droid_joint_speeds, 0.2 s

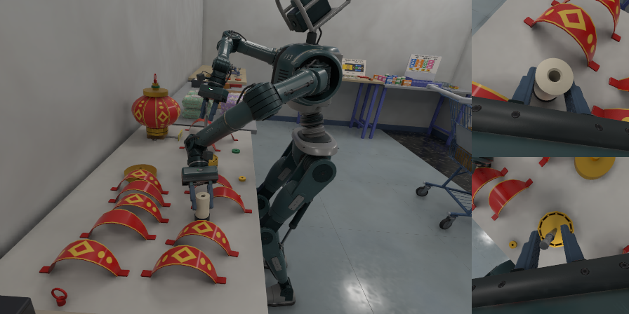R joints 105 6 -106 99 -93 53 38, 421 119 999, 22 35 -91, 85 -52 0, 32. L joints 82 53 -122 91 59 -94 155, 393 475 825, -20 71 -67, 96 27 0, 40. Torso joints 419. Base. Camera 331 1190 1319, -3 -91 -41, -100 0 8

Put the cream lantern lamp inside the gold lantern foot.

[0.00, 0.00, 0.00, 0.00, 0.00, 0.00, 0.00, 0.64, 0.00, 0.00, 0.00, 0.00, 0.00, 0.00, 0.00, 0.69, 0.000, 0.000, 0.000, 0.00]
